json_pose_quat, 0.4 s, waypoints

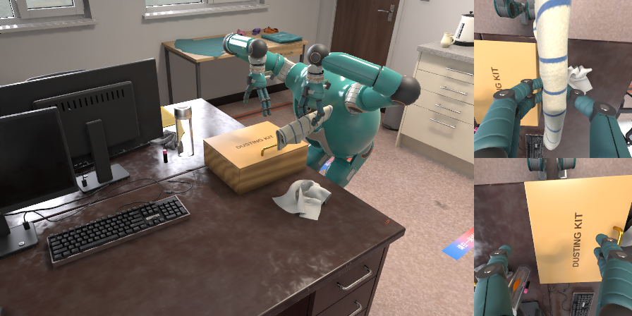R 451 -5 238, 0 0 -100, 0 100 0, 126, tips 0 -75 145, 12 74 147, -12 74 147. L 403 256 265, 1 0 -100, 0 100 0, 23, tips 0 22 145, 12 -19 147, -12 -16 147. Base. Camera 1296 1104 810, -48 -71 -51, -83 56 1
{"right": {"position": [0.451, -0.005, 0.238], "rotation": [0.001, -0.001, -1.000, 0.000], "gripper": 0.126, "thumb": [0.000, -0.075, 0.145], "index": [0.012, 0.074, 0.147], "middle": [-0.012, 0.074, 0.147]}, "left": {"position": [0.403, 0.256, 0.265], "rotation": [0.004, 0.001, 1.000, -0.002], "gripper": 0.023, "thumb": [0.000, 0.022, 0.145], "index": [0.012, -0.019, 0.147], "middle": [-0.012, -0.016, 0.147]}, "base": [0.000, 0.000, 0.000]}

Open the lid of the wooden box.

{"right": {"position": [0.452, -0.005, 0.237], "rotation": [0.000, 0.006, -1.000, 0.002], "thumb": [0.000, -0.074, 0.145], "index": [0.012, 0.073, 0.147], "middle": [-0.012, 0.073, 0.147]}, "left": {"rotation": [0.003, 0.002, 1.000, -0.001], "gripper": 0.008, "thumb": [0.000, 0.001, 0.137], "index": [0.012, -0.002, 0.140], "middle": [-0.012, 0.000, 0.140]}, "base": [-0.001, 0.014, 0.000]}
